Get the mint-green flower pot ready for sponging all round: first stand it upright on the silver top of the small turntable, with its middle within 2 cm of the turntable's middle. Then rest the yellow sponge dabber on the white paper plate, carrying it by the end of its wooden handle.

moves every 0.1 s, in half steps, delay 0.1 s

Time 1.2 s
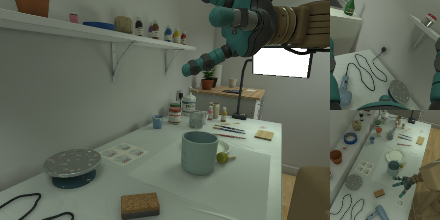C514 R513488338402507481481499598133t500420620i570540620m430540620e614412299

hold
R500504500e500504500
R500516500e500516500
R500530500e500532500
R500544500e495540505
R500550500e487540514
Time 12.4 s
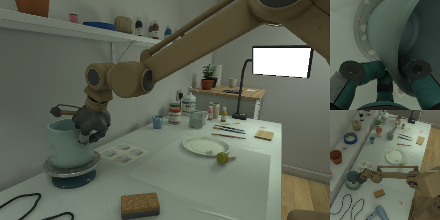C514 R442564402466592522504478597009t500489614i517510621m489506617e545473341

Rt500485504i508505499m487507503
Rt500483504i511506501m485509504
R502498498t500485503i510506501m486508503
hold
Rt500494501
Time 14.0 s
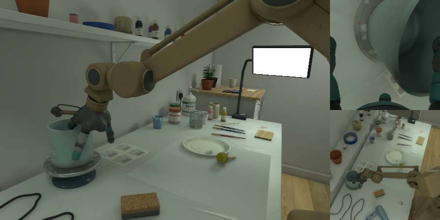C514 R442564402466591522504478597133t500421620i568539620m432539621e546472340

R502490498t500503500i497498500m503498500
R505478497t500507500i494496500m506496500
R509462496t500510500i492495500m508495500
R517448495t500511500i492495499m508495499
R540448504502500498500t500510499i492495499m508495499
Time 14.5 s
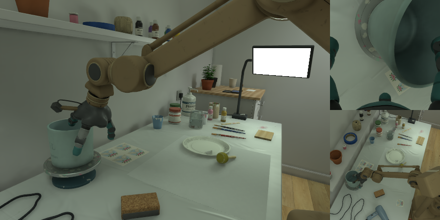C514 R443559401466591522504478597126t500427620i563537621m437537621e547470339

R564460517t500510499i492495499m508495499
R580480528505498497500t500510499i491495499m509495499
R585498532505496495500t500511500i491495500m510494500
R585508534505494495500t500511500i490494500m510494500
R585512536507492493500t500512500i490494500m510494500
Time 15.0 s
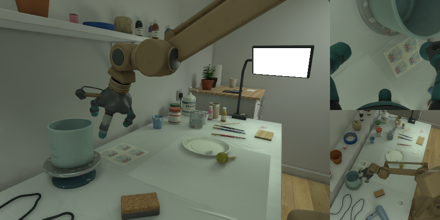C514 R463551407468591525501474597093t500444619i550529620m451529620e561458338

R583514535507492493500t500512497i490494498m510494498
R583514535507492493500t500512494i490494495m510494495
R585514536508492491500t500511492i490494493m510494493
R585514536506492491500t500511493i490494492m510494492
R585514536506492491500t500511495i490494494m510494494
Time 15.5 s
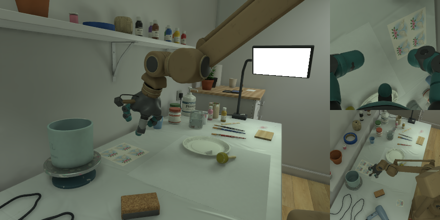C514 R484555416471591529492468594062t500461614i537521616m464521616e568454339

R584514537508492491500t500511497i490494496m510494496
R585514536506492491500t500507499i490494498m509495498
R583514535504492491500t500505500i495497499m505497499
R583514535502490490500t500504500i495497500m505497500
R583514535498490489500t500502498i498499498m502499498
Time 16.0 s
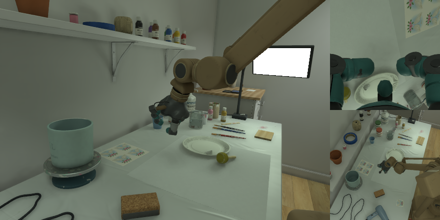C514 R507559425476592531482464591033t500474610i524514610m476514610e576452342

R583514535494490489500t500506496i492496495m507496495
R582514537490488490500t500500501i499500500m501500500
R584514537487486491500t500503499i496498498m504498498
R585514536486486491500t500498502i502501502m498501502
R583514535485486493500m499501502
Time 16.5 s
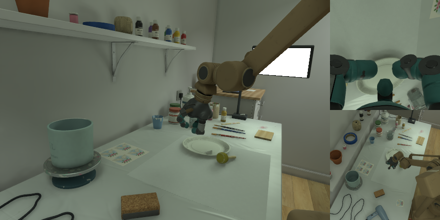C514 R531563435481596523468472591024t500478609i519511608m481511608e583453349

R582514537485486495500
R584516537484486497500
R585520536484486497500
R581524535486486499500
R579530534490486500500
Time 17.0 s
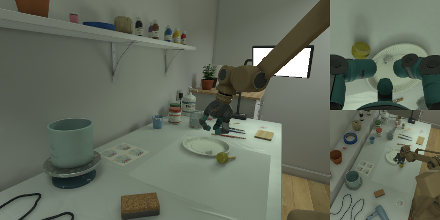C514 R554568445483598506455487588027t500476609i521512609m480512610e590458359

R575538532494490499500
R569546530498492500500
R554550523
R538546516500498500500
R523534509
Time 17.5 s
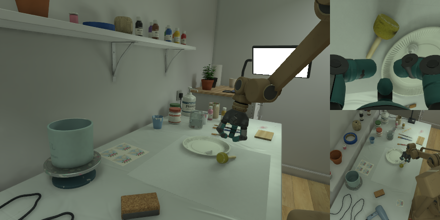C514 R573579453482598499447491584027t500476609i521512609m480512610e597466371

R513522505
hold
R500502500
hold
hold
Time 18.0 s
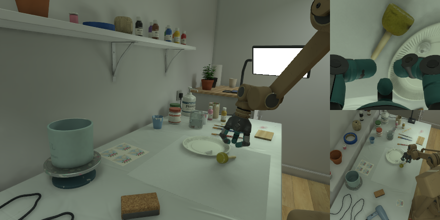C514 R577585455482598499446491584027t500476609i521512609m480512610e598470374

R500508498
R500522498
R500542500
R500556502
R500552502
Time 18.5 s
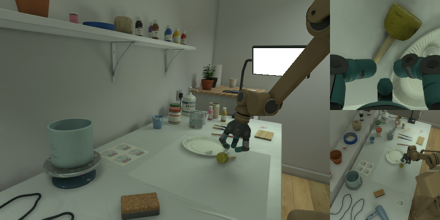C514 R577592454482598499446491584027t500476609i521512609m480512610e598473376

R500538500
R500524498
R500518498
hold
hold
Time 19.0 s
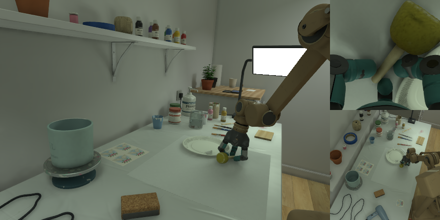C514 R577601454482598499446491584027t500476609i521512609m480512610e597480381

hold
R500500500
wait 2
R500498500t500503500i497499500m503498500
R502498502t500505500i496497502m505497503
Rt500505500i495497503m506497503
Rt500505500i494497502m506496501
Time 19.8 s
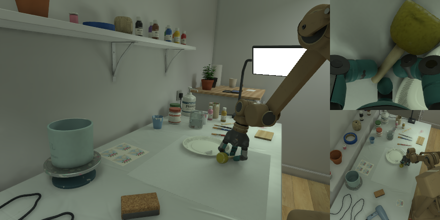C514 R577601455482598499446491584023t500479610i519511610m481511611e597480381

Rt500500499i494497500m501499499
Rt500499500i495497499
Rt500499499i495497498
hold
Rt500501499i499500499
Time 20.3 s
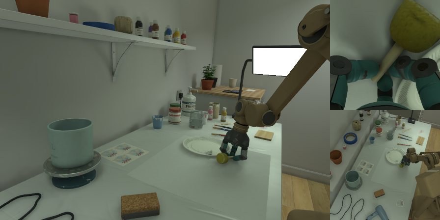C514 R577601455482598499446491584016t500479610i514508612m485509611e597480381

Rt500503498i498499498m502499499
Rt500505497i496497496m505497497
Rt500505496i494496494m506497495
Rm505497496
hold
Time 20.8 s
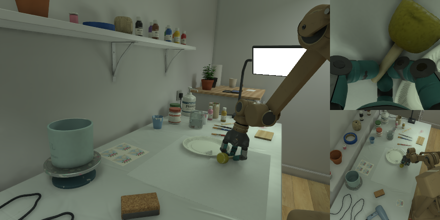C514 R577601455482598499446491584013t500480609i513507611m487508610e597480381

Ri495497496m503498498
R500498498
R500494498
R500488500
R500480500
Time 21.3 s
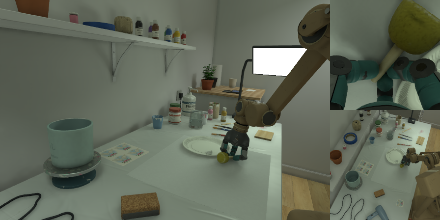C514 R577600455482598499446491584012t500480609i512507611m487507609e597479381

R500476500
R500468498
R500462500
R500468500
R500480500
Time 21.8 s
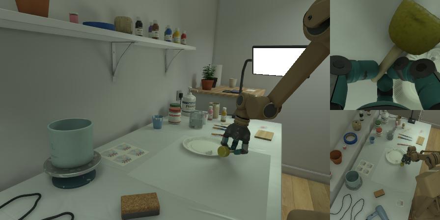C514 R577592455482598499446491584012t500480609i512507611m487507609e598474377

R500490500
hold
hold
R496500507
R490498518
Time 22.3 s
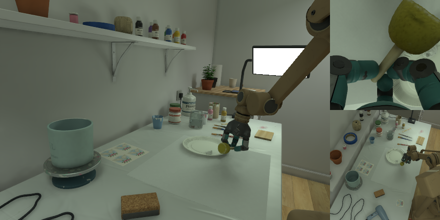C514 R577590455482598499446491584012t500480609i512507611m487507609e598473376

R480498537502498500500
R471498553
R462496568504496503500
R455496579505494503500
R454498585505494503500
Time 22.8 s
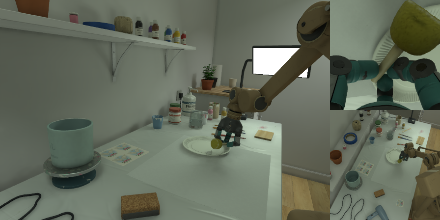C514 R571590467481598499445490583012t500480609i512507611m487507609e595480381

R455504581505494505500
R462520568505496505500
R471534553505498503500
R483538531504498501500
R495534513
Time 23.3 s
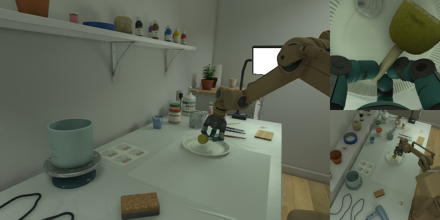C514 R560593487478598502441485580012t500480609i512507611m487507609e591499389

R500524502
R500516500
R500508498t500503498i498499496m500500498
R500502498t500500499i503502498m496502500
R500500500t500498500i507504499m494504500
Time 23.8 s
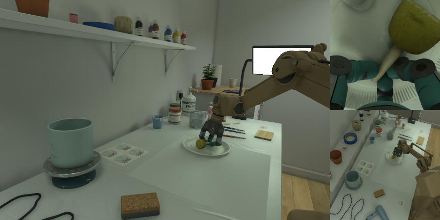C514 R559600488478598503441485579012t500480609i512507611m487507609e590505391

Ri507504499m494504501
Rt500498501i506504500m494503501
Ri503502500m497502500
Rt500500501m499501500
R500490498
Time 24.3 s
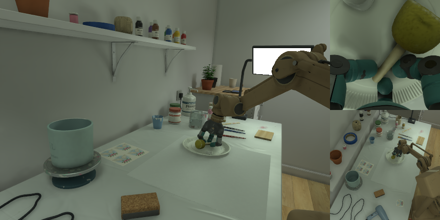C514 R559600488478598503441485579024t500477610i519511609m481511609e590505391

R500480498t500498500i501501501m499501501
R500464498t500495499i504502500m496502500
R502446498504502501500t500491499i507504500m493504500
R504430489515504505500t500489500i509505500m491505500
R508418473525504507500t500489503i511506503m489506503
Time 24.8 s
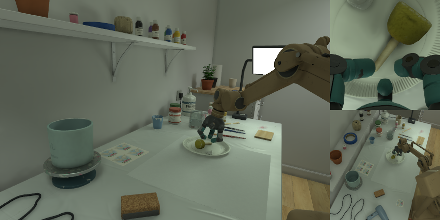C514 R559592488478598504441484579032t500473609i522513609m478513609e591499389

R510424461527506508500t500489506i511506506m489506506
R510442459523506507500t500492506m491505506
R508462469513502505500i505503504
R506476481506500501500
R504488493502500500500
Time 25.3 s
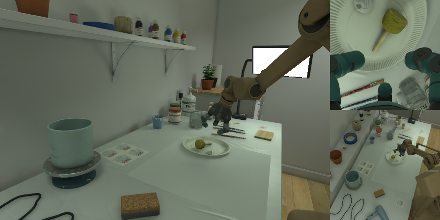C514 R561575479473593525446464576061t500459616i535520615m465520615e594474376

hold
hold
hold
hold
hold
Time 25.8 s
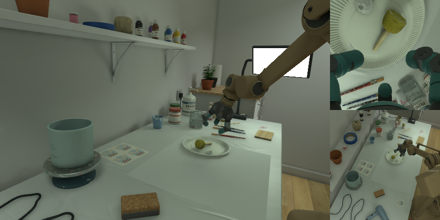C514 R562574479473593525446464576063t500458616i536521616m464521616e594472375

hold
hold
hold
hold
hold
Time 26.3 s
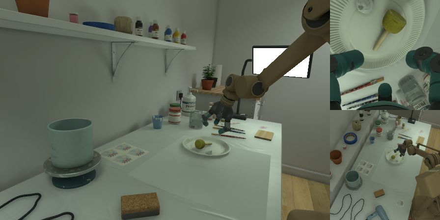C514 R562574479473593525446464576063t500458616i536521616m464521616e594472375

done
